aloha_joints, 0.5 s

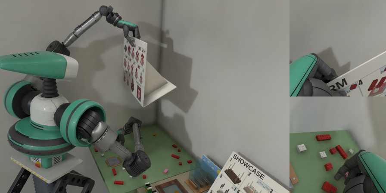R joints 32 37 -40 103 76 -75 -55, 413 -77 37, 1 4 -100, -5 100 4, 14, tips 15 26 125, 15 67 126, 7 43 74, -10 41 66, -21 39 59. L joints 140 -2 -79 39 125 -75 16, 453 -162 674, -10 -39 -92, -69 69 -22, 0, tips 15 -35 124, 21 -48 125, 4 -46 123, -12 -45 121, -28 -49 109. Torso joints 267. Base. Camera -543 -844 878, 79 48 -38, 53 -85 3
[2.443, -0.026, -1.382, 0.689, 2.185, -1.314, 0.281, 0.00, 0.015, -0.035, 0.124, 0.021, -0.048, 0.125, 0.004, -0.046, 0.123, -0.012, -0.045, 0.121, -0.028, -0.049, 0.109, 0.567, 0.651, -0.705, 1.798, 1.333, -1.303, -0.954, 0.15, 0.015, 0.026, 0.125, 0.015, 0.067, 0.126, 0.007, 0.043, 0.074, -0.010, 0.041, 0.066, -0.021, 0.039, 0.059, 0.267, 0.000, 0.000, 0.000]

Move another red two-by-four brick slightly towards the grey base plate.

[2.444, -0.024, -1.382, 0.691, 2.185, -1.312, 0.282, 0.00, 0.017, -0.063, 0.113, 0.018, -0.025, 0.112, 0.005, -0.035, 0.116, -0.012, -0.043, 0.120, -0.028, -0.050, 0.109, 0.543, 0.641, -0.717, 1.764, 1.315, -1.268, -0.984, 0.11, 0.015, 0.029, 0.124, 0.015, 0.065, 0.125, 0.007, 0.044, 0.074, -0.010, 0.040, 0.066, -0.021, 0.038, 0.059, 0.267, 0.000, 0.000, 0.000]
